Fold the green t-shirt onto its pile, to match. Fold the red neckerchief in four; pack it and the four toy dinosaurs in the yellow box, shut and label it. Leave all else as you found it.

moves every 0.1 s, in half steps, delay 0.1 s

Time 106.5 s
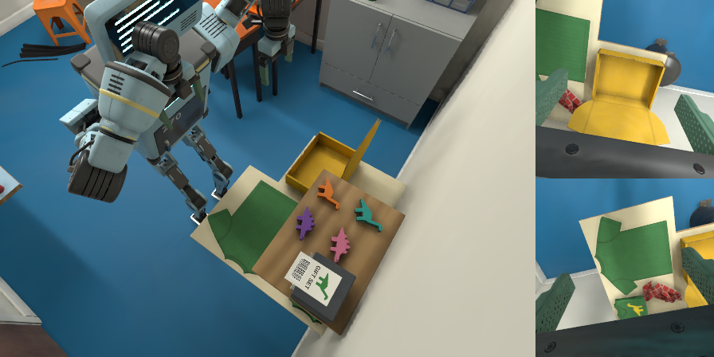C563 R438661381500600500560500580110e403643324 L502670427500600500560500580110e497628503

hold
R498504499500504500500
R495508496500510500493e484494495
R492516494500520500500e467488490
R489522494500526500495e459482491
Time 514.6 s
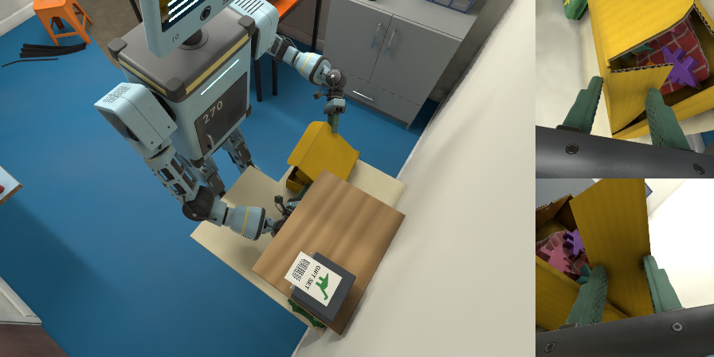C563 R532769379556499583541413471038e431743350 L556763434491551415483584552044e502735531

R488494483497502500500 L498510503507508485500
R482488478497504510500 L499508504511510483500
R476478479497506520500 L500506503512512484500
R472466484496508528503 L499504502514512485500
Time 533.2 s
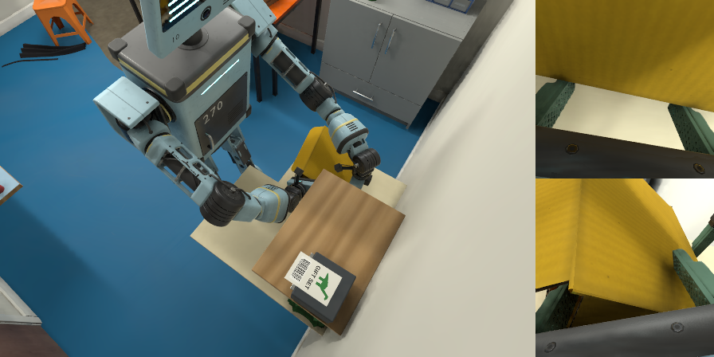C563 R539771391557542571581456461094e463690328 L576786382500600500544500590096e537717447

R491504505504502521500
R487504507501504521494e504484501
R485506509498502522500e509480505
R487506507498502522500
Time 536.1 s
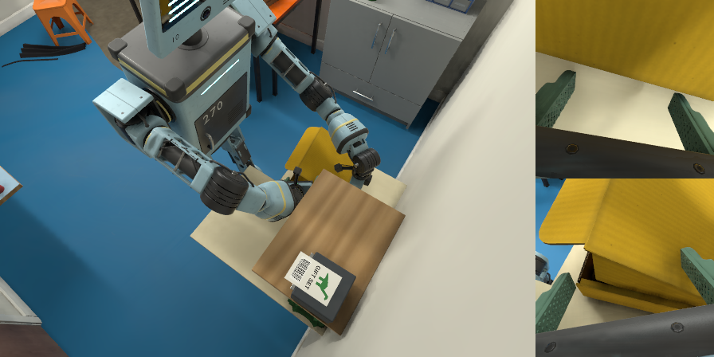C563 R524770385528567569595471489108e466671329 L576786382500600500544500590096e537717447

R482496514478504503500 L493502502500504500500
R482494514478506503500 L493500502500504500500
R481494515478508503500 L492502504500504500500
R483496515478508503500 L493502502500504500500
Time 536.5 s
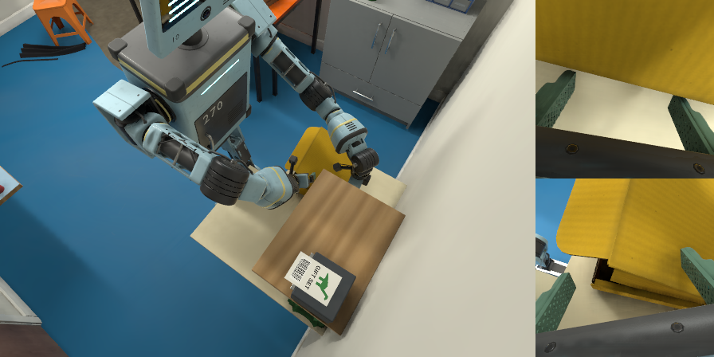C563 R520768388530578555595471490108e468662332 L575786383500600500547500588096e537719449

R488496516482510504500 L493500502500504500500
R490498513484516505500
R492498514485518503500
R493498515483516502500
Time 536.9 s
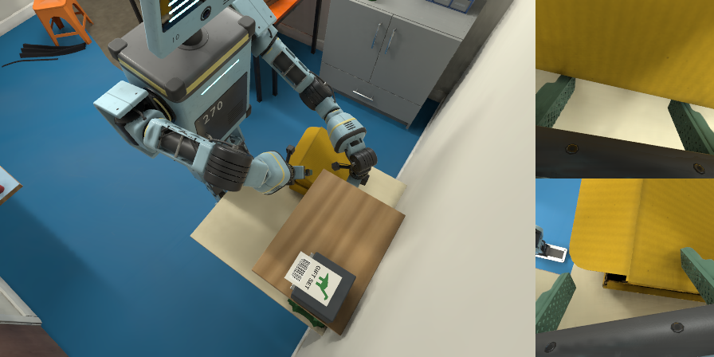C563 R518768391533585541595472484108e471657337 L574786383500600500548500588096e537719450

R498498516483516502500e513490525
R502498517485518503500e511498521
R504500518488520506500e511506519
R507502518491520505500e512510517
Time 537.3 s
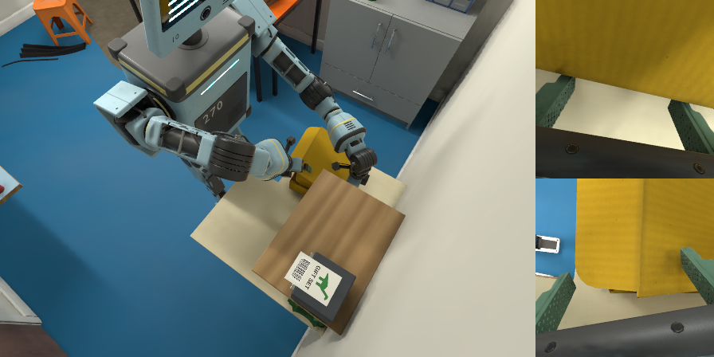C563 R518767395535590526592472474108e473656342 L574786383500600500548500588096e537719450

R511502521492520504500e512518514
R513500525492522504500e512524514
R518498529492522504500e514526518
R519500530494522505500e515530519
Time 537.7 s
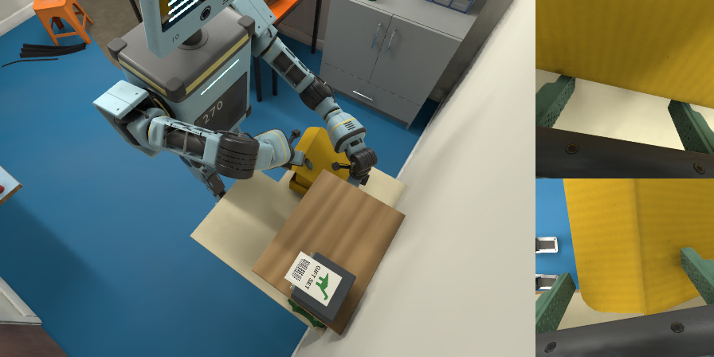C563 R522767401535593514587473459108e476660346 L574786383500600500548500588096e537719450

R516502525495518504500e512528517
R515500517496512502500e507520513 L500500500
R508500509
hold
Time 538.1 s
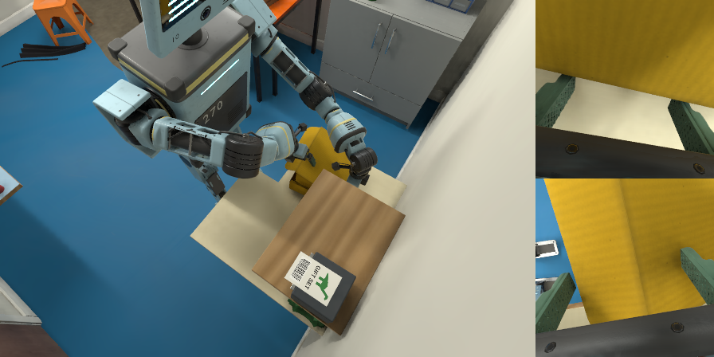C563 R524767404534593509584473454108e478665349 L574786383500600500548500588096e537719450

hold
hold
R504498501500502500500e499506494
R508498499502502501500e499512492
R510500497502502504500e497514490
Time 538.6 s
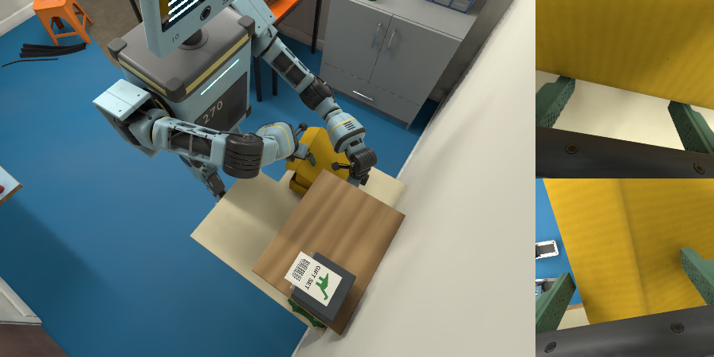C563 R524767405534593509584474453108e478666348 L574786383500600500548500588096e537720450

R512498497e496514492
R510500497500502500500e496516492
R508504496498502496500e496520492
R508506496496500492500e498522493
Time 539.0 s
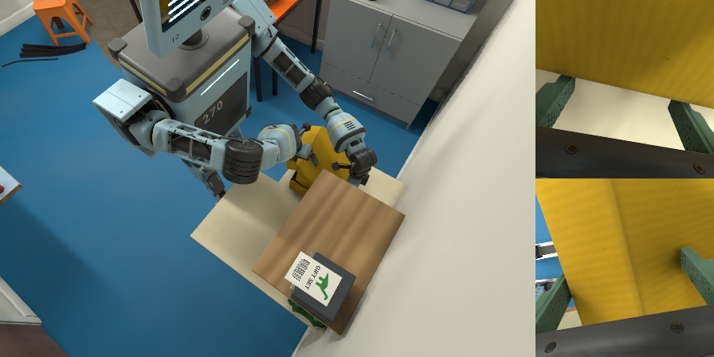C563 R527767404534594509584475452108e477669346 L574786383500600500548500588096e537719450

R508506496495500491500e499522494
R509508495495500491500
R511508493496500492500
R512506494498500493500
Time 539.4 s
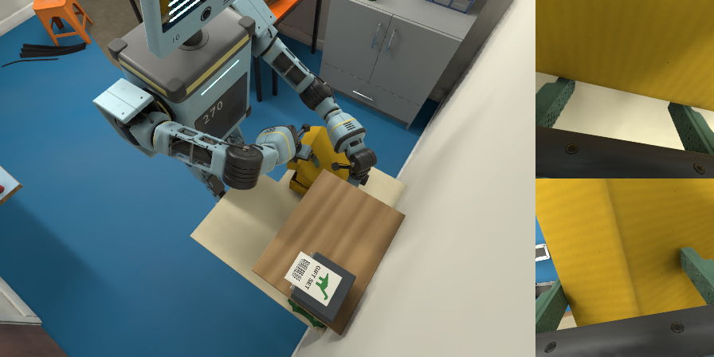C563 R528769403540592505582467453109e477673345 L574786383500600500548500588096e537720450

R513506493496500495500
R512508491
R512508491498502499500
R509506495
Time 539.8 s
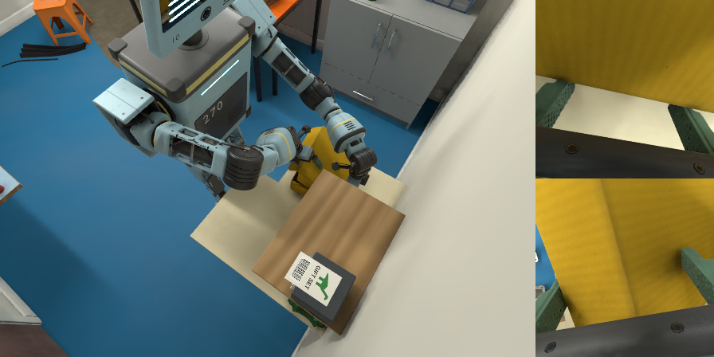C563 R531770401543590504581463454110e477674346 L574786383500600499548500588096e537720450

R506506495500500500500
R504504498
hold
hold
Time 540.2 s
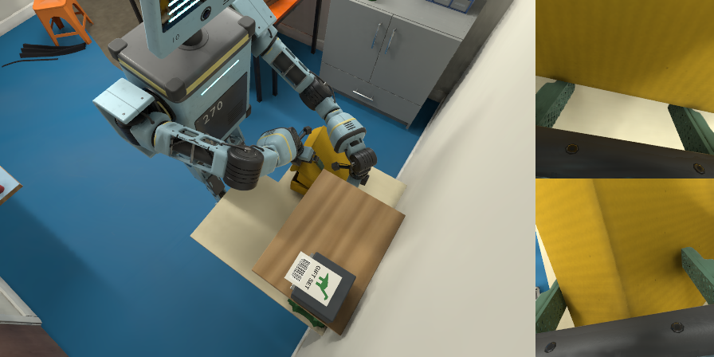C563 R532770401544590503580462454110e477675346 L574786383500600500548500587096e537720450

R504504498500502503500
R507504498498502503500e499512502
R511506496496502505500e499518502
R512506494496502505500e502514504
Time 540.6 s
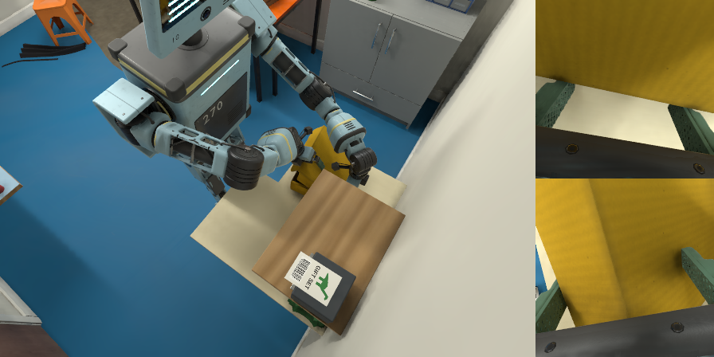C563 R533770400544590500580461455110e477676346 L574786383500600499548500587096e537719450

R512506494496502505500e504508508
R512506494498502506500
R514504495498504509500
R512506494500504510500e501514506
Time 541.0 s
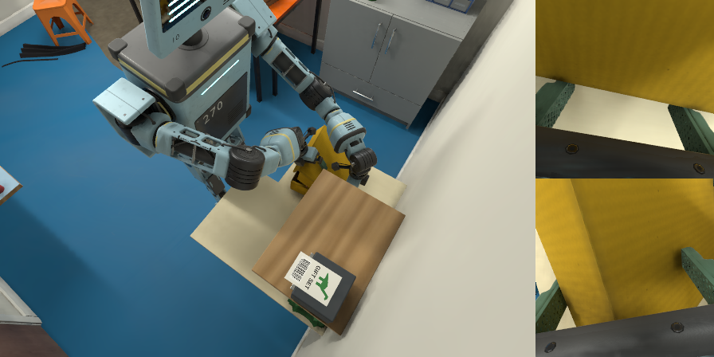C563 R536771399541591497581462455110e478677349 L574786383500600499548500587096e537719450

R512508494501502511500e497524498
R511510493505502514500e495524496
R506512495507502513500
R505512496509500515500
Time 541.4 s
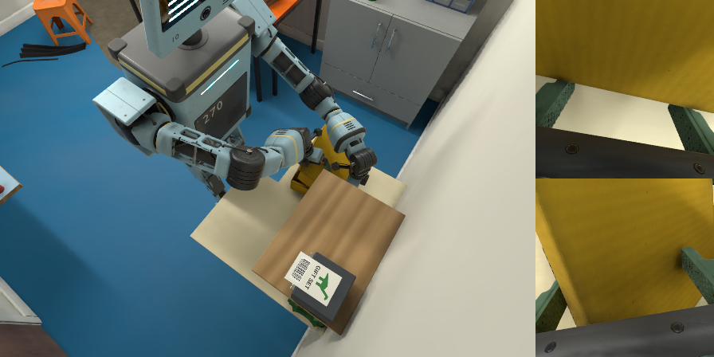C563 R539772397536593496582467454110e478681349 L574786383500600500548500587096e537719450

R504514498511500516500
R501510498509500512500
R501506498
R501506498504502505500
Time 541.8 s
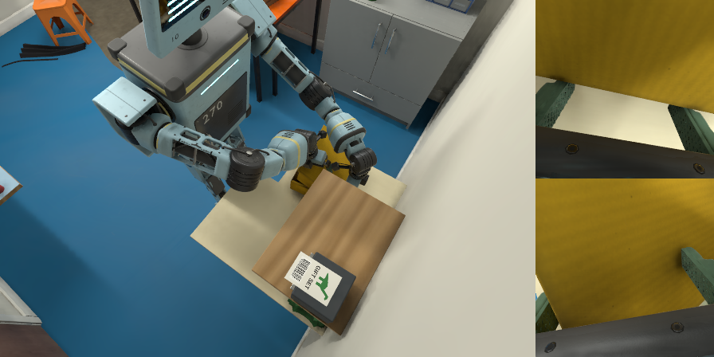C563 R540773397530595500584473453110e477682349 L574786383500600500549500587096e537719450

hold
hold
hold
R500506500e507484511
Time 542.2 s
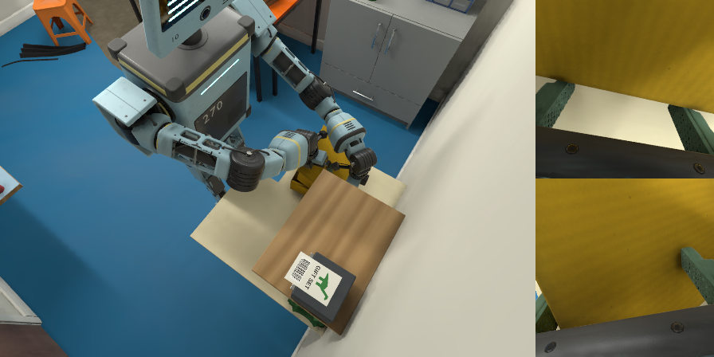C563 R540773397529596500584474453110e478682349 L574786383500600500548500587096e537719450

Re514464521
R498506499502500504500e515458527
R498506499e514458531
Re513460535
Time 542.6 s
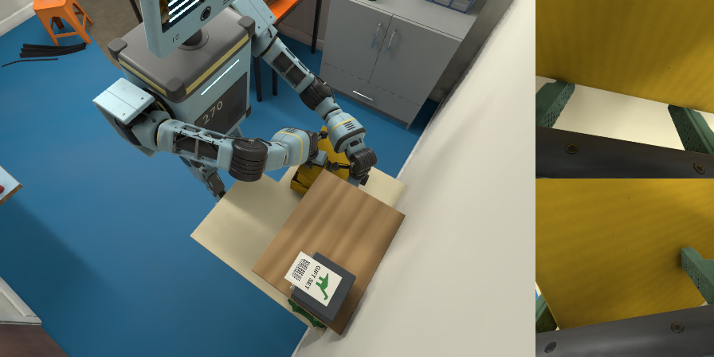C563 R540773397529596500584474452110e481673355 L574786383500600500548500587096e537720450

R498506499502500504500e508470532
R498506499504500505500e503494512
R498506499504500505495e498512493
R498508499504500505496
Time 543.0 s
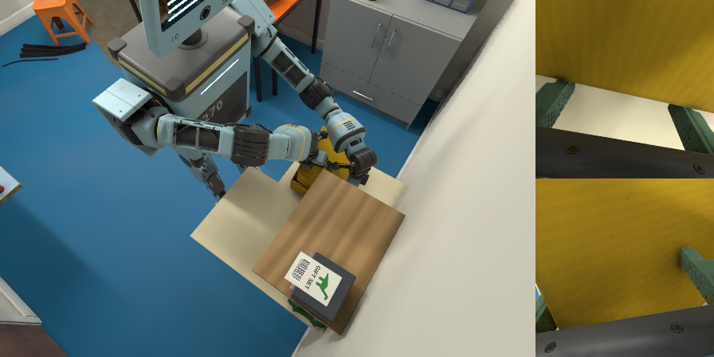C563 R540773397528596501584476452109e482669358 L574786383500600500548500588096e537719450

R497508500504500505491
R492506504502500507500
R484506508504500508492e497518485
R483506509e495520481
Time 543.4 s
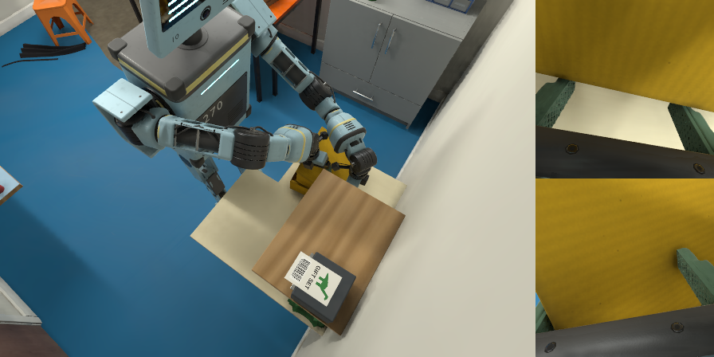C563 R539773397526596501585477452099e481671357 L574786383500600500548500588096e537719450

R483508509505500506490e495520484
R483510509e495520486
R480512510505500509486e494524485
R479514511506500512500e493528482
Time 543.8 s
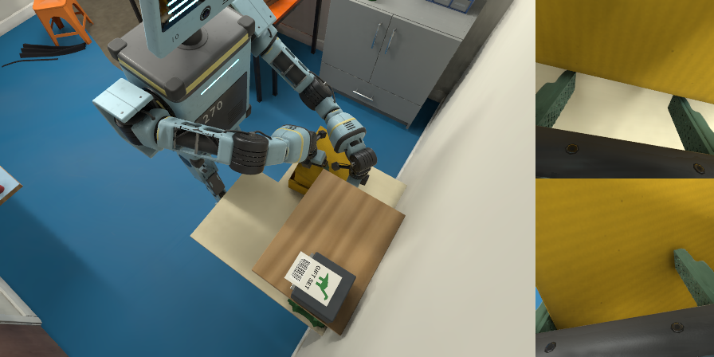C563 R538773398527596501585476452095e481672355 L574786383500600500548500588096e537719450

R477514510509500515485e492532481
R476518512511500516500e492534481
R479518511509500517500e492536484
hold
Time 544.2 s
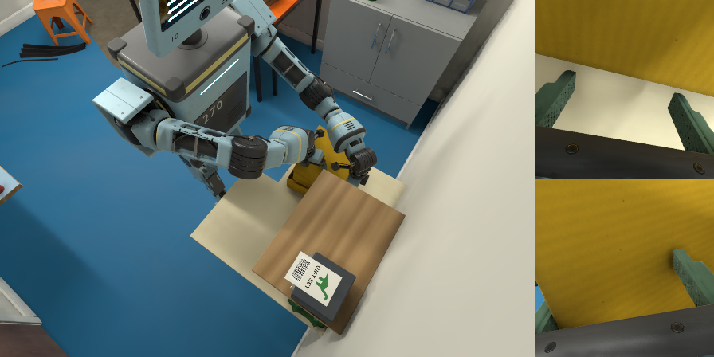C563 R536773399527596501585476452094e480674353 L574786383500600500548500588096e537719450

hold
hold
hold
hold
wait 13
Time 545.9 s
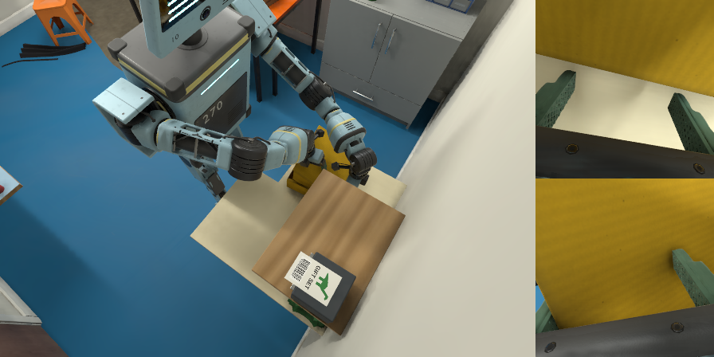C563 R536773399527596501585476452094e480675353 L574786383500600500548500588096e537719450

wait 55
R484516508 L495500504500502500500
R485514506511500516500e492532484 L488500506500504500500
Re492532484 Le506500512
L497500500e514486505
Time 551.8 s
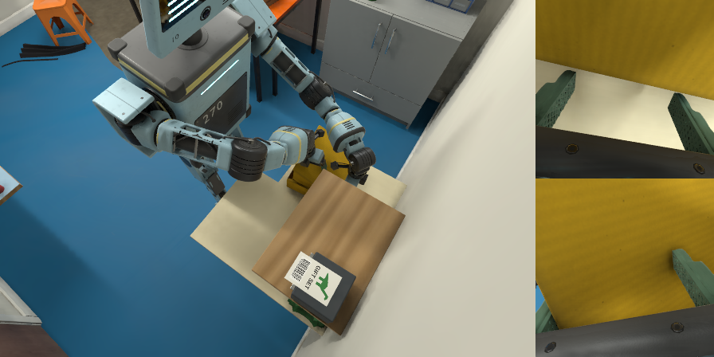C563 R536773399527596501585477452094e479676351 L572786384500600500550500587096e537720452

Le518480503
Le516482502
R487516507509500515504 L498504499e516482502
R488514506507500513500 L496502502e514486505
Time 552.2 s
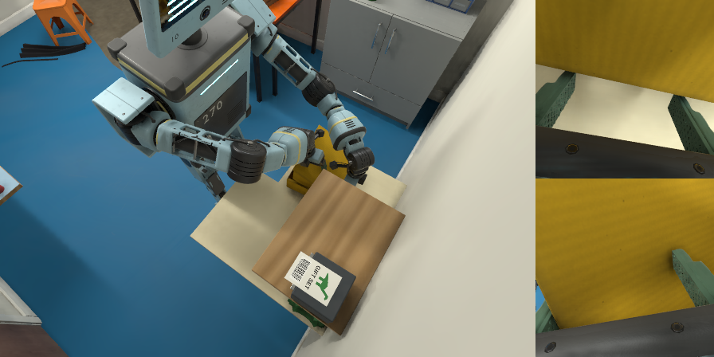C563 R536773399527596501585477452093e479676351 L572786384500600500550500587096e541716453

R491510505506502512508e495526491 L491500505502502501500e510494513
R492508504505502509500e494524488 L488500506e506500512
R497504500505502504514 L493500502e502500507
R497504500503502502500
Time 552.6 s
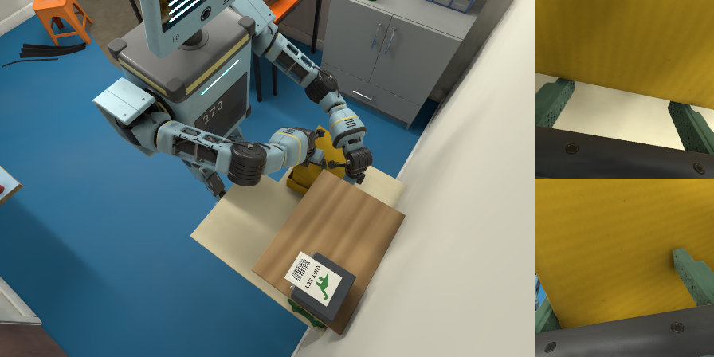C563 R535773399525597502585479452102e479678350 L570786385500600500550500586096e542715455

R501500498500502500491
hold
R496504502502500504500
R494506505505500509503
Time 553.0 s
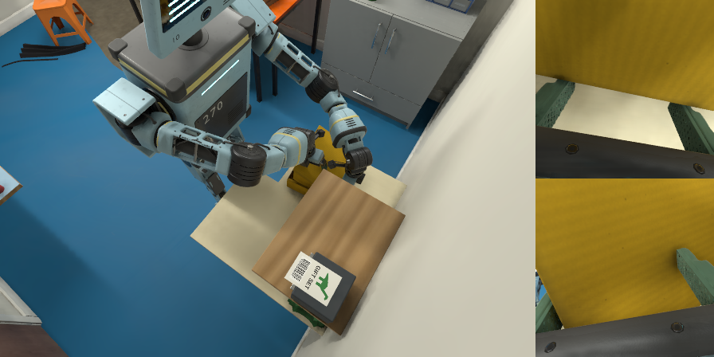C563 R536773399525597502584479451102e479678350 L571786385500600500550500586096e542715455

R491508505507500511506
R492510504507500511500
R492510504509500512500
R492512504509500512500
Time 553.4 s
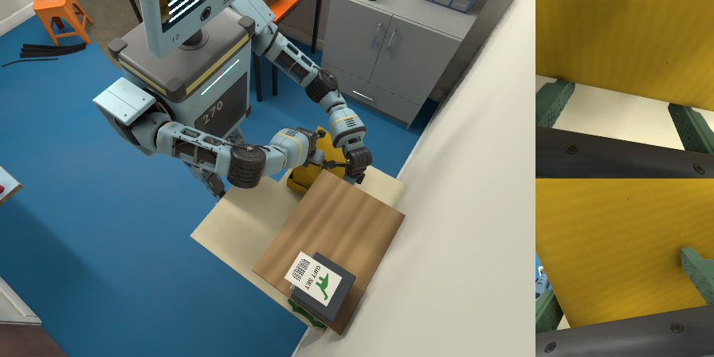C563 R534773400519598505586486450109e478680349 L570786385500600500550500586096e542715455

R494510505505500509500
R495508504504500508500
hold
hold
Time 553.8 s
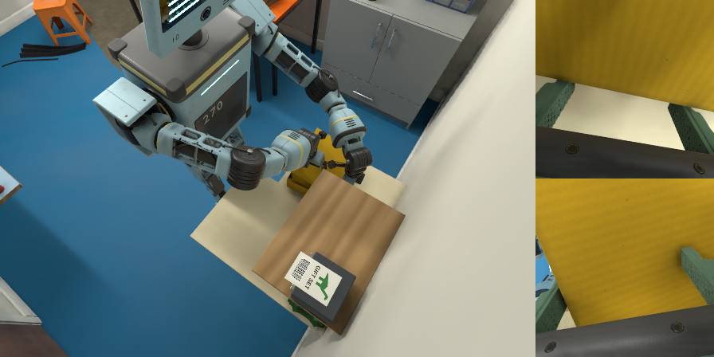C563 R533774400514599508586491450109e478681349 L570786385500600500550500586096e542715455

hold
R496504502502500501500
R494500505500500500495
R486496512497500500500
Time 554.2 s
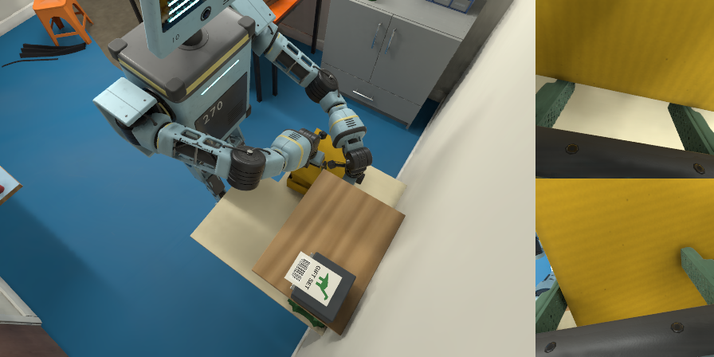C563 R533774401515599508586491450109e478681349 L570786385500600500550500586096e542715455

R477490523496500502488
R474486540498500503500
R470486555498500506488
R470486558497500508500e509508527
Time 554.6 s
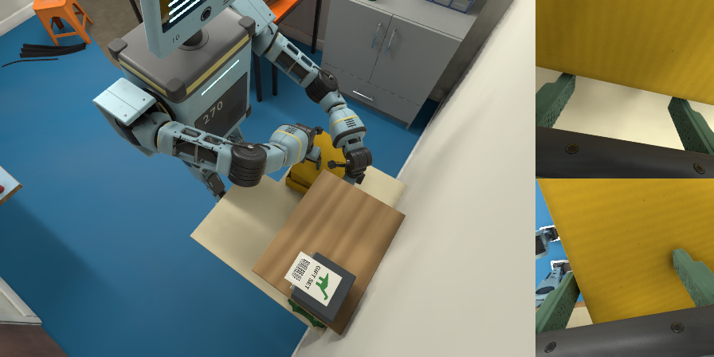C563 R529772407514599505586491450088e480678353 L570786385500600500550500586096e542715455

R471488556497500508497e508516526
R477500540497500508500
R484512521498500506500
R491522508499500507500e497530508
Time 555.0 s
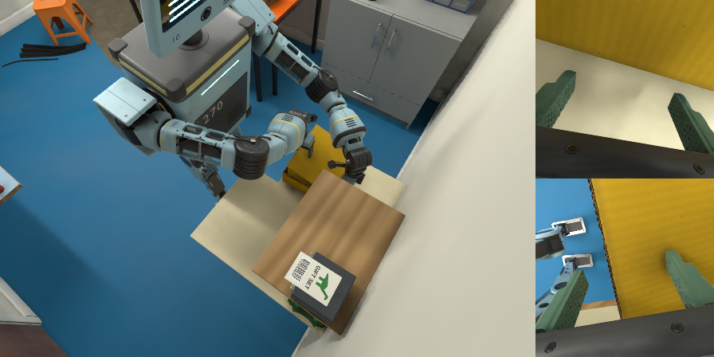C563 R523770417509600502586493450080e481681358 L570786385500600500550500586096e542715455

R494530505e493544502
R496530502499500504500e495538504
R497526500499502504500e499526507
R497522500e499516507
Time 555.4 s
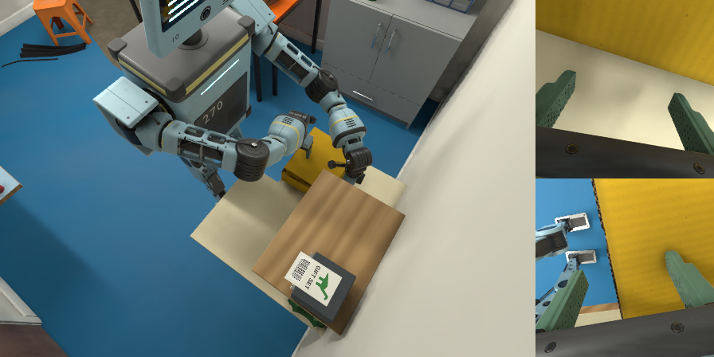C563 R522776418505600502586496450080e481688359 L570786385500600500550500586096e542715455

R498520499502500504500
R500516500
R500510500
R500506500
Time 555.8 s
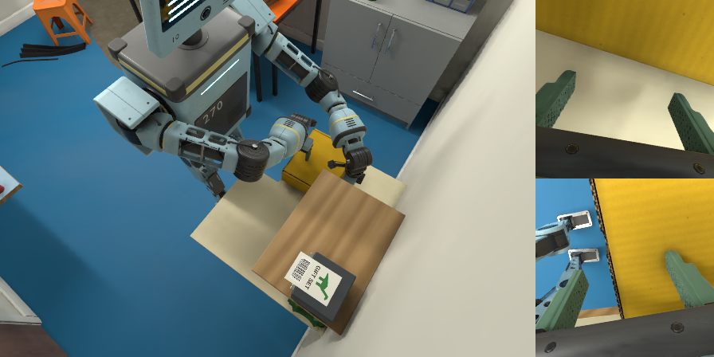C563 R522779418503600502586498450080e480690360 L570786385500600500550500586096e542715455

hold
hold
hold
R505500504500502497500
R511498506496506492503e499508504
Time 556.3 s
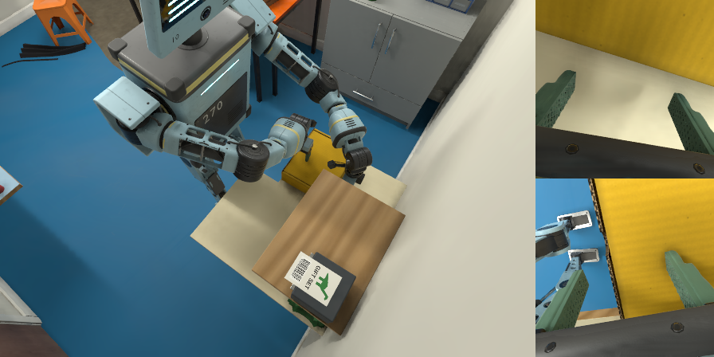C563 R522780418504600502586498449080e480690361 L570786385500600500550500586096e542715455

R515496509494508485503e498514506
R517498511492510481493e498518509
R518502509489508479500e497522513
R517506508489504479500e496528512
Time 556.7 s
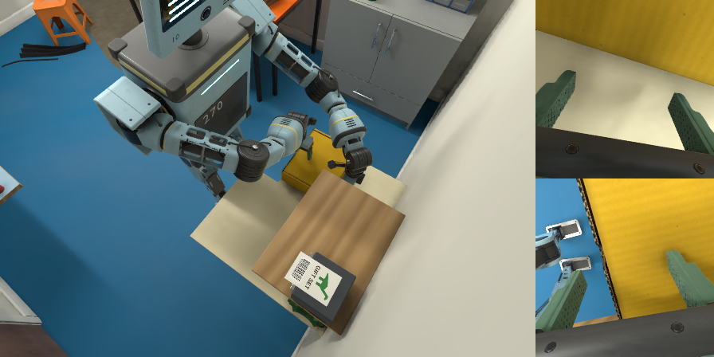C563 R526780420517598495581483444076e480694363 L570786385500600500550500586096e542715455

R511502506493500487500e489534504
R503500502e484542495
Re481546492
R501502498e479548494
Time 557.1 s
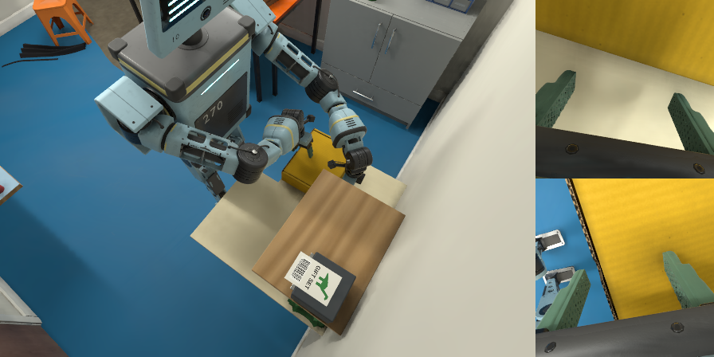C563 R527780421523597492580477445076e477703362 L571786385500600500550500586096e542715455

R504502498498500496497e483538499
R509508502493500487507
R513508503491500483500
R513506500493500487500
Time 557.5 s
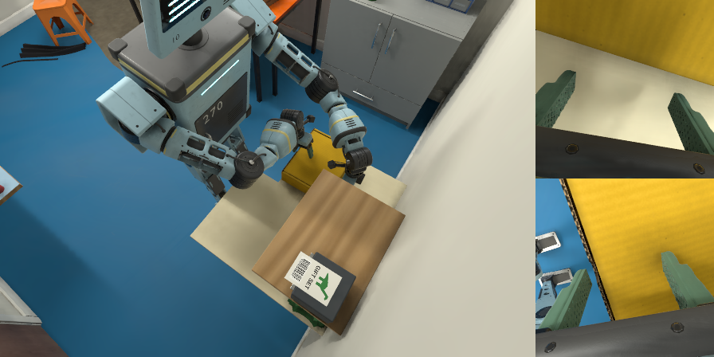C563 R529781421530595488578469446073e475708364 L571786385500600500550500586096e542715455

R515502494496500492500
R520500488
R522500484
R519500485
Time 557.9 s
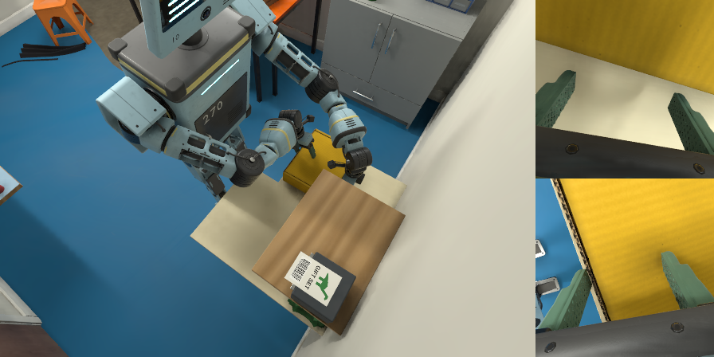C563 R532781419533593487577465447073e475707364 L570786385500600500550500586096e542715455

R513500490
hold
hold
hold
